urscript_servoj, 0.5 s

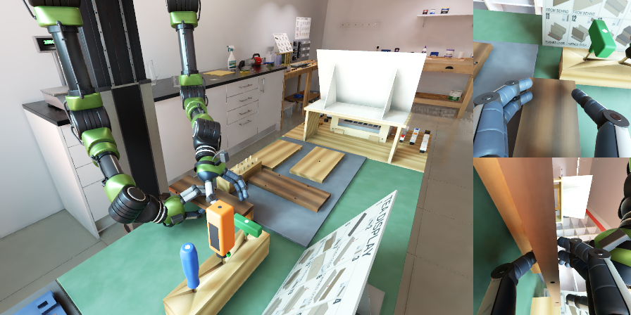R joints 15 -4 77 52 -76 -100, 476 -99 67, 34 94 0, 0 0 100, 17, tips 0 -18 146, 12 16 147, -12 15 147. L joints -37 5 87 18 -36 98, 575 -98 98, 73 0 -68, -1 -100 -2, 61, tips 0 40 146, 12 -39 146, -12 -39 147. Torso joints 727. Base. Camera 932 -538 534, -55 70 -46, 79 61 -1
servoj([0.2680, -0.0628, 1.3432, 0.9071, -1.3233, -1.7452]) # right
rq_move(221) # right
set_thumb([0.000, -0.018, 0.146]) # right
set_index([0.012, 0.016, 0.147]) # right
set_middle([-0.012, 0.015, 0.147]) # right
servoj([-0.6404, 0.0884, 1.5131, 0.3222, -0.6273, 1.7154]) # left
rq_move(131) # left
set_thumb([0.000, 0.040, 0.146]) # left
set_index([0.012, -0.039, 0.146]) # left
set_middle([-0.012, -0.039, 0.147]) # left
set_torso([0.727])
set_base([0.000, 0.000, 0.0000])

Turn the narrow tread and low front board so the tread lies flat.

servoj([0.2685, -0.0605, 1.3405, 0.9069, -1.3236, -1.7450]) # right
rq_move(255) # right
set_thumb([0.000, 0.017, 0.126]) # right
set_index([0.012, -0.010, 0.134]) # right
set_middle([-0.012, -0.010, 0.134]) # right
servoj([-0.6342, 0.0873, 1.4985, 0.3541, -0.6125, 1.6917]) # left
rq_move(129) # left
set_index([0.012, -0.039, 0.147]) # left
set_middle([-0.012, -0.040, 0.147]) # left
